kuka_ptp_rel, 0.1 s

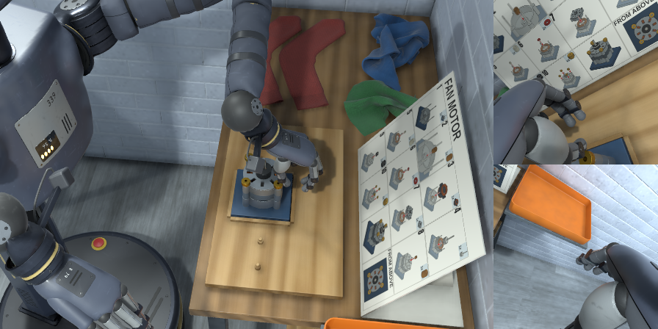R joints 99 76 -65 136 -97 93 -121, 405 -270 277, 0 0 -100, 100 0 0, 96, tips 15 -12 123, 21 106 124, 4 106 125, -13 107 122, -28 104 102. L joints 106 39 -113 115 59 -81 106, 539 169 116, 0 0 -100, -91 -42 0, 21, tips 10 -32 123, 24 -67 125, 6 -67 125, -10 -41 66, -21 -39 59. Torso joints 631. Camera 720 -523 1049, -24 58 -78, 92 38 0

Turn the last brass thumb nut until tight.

R: PTP_REL {A1 0.07, A2 -0.28, A3 -0.01, A4 0.01, A5 -0.03, A6 0.19, A7 0.21}
L: PTP_REL {A1 0.00, A2 0.09, A3 0.08, A4 0.67, A5 -0.11, A6 -0.27, A7 0.46}
L: GRIP(23.8)
L: SET_thumb({thumb_x 1.2, thumb_y 0.7, thumb_z 0.2})
